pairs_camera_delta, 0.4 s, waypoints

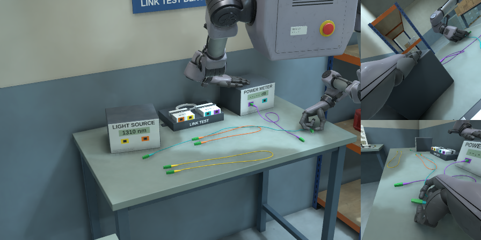R 552 48 1809, -10 98 -17, -98 -7 18, 8, tips 16 30 109, 22 62 110, 5 44 74, -11 40 66, -27 37 60. L 236 -110 2012, 43 78 46, -88 48 0, 29, tips 56 -104 74, 30 -143 97, 5 -153 102, -20 -145 97, -44 -122 85. Base. Camera 789, -3 -92 -40

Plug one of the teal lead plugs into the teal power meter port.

R: position x=-2 y=+3 z=+0 rotation rx=-1.4 ry=+1.5 rz=+2.6 grip=+1 thumb thumb_x=+0 thumb_y=+0 thumb_z=+0 index index_x=+0 index_y=+0 index_z=+0 middle middle_x=+0 middle_y=+0 middle_z=+0 ring ring_x=+0 ring_y=+0 ring_z=+0 little little_x=+0 little_y=+0 little_z=-1 | L: position x=-2 y=+19 z=+0 rotation rx=-2.0 ry=-2.0 rz=+4.0 grip=-15 thumb thumb_x=-1 thumb_y=+0 thumb_z=+0 index index_x=-3 index_y=+15 index_z=+14 middle middle_x=-1 middle_y=+18 middle_z=+16 ring ring_x=+1 ring_y=+3 ring_z=+3 little little_x=+0 little_y=+0 little_z=+0 | base forward=+0 left=+0 turn_left=+0.0
